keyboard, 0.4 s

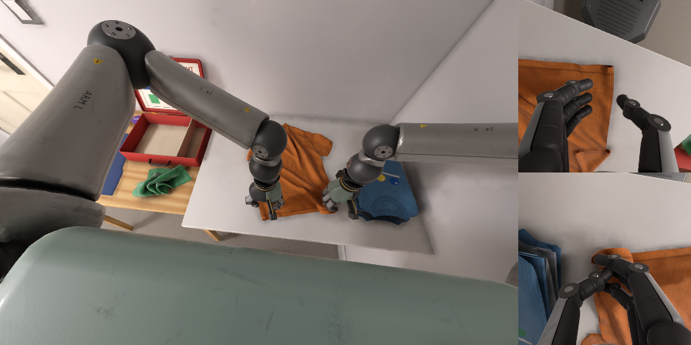R 262 613 234, 1 100 -2, -100 1 -10, 0, tips 0 3 140, 23 -5 142, 0 12 148, -23 -4 142. L 18 581 222, 1 100 -1, -99 1 -15, 36, tips 0 27 145, 23 -26 147, 0 -26 147, -23 -26 147. Base. Camera 652, 0 86 51, 100 0 0

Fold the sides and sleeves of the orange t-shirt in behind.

L> d1 f18 s1 q1 l1
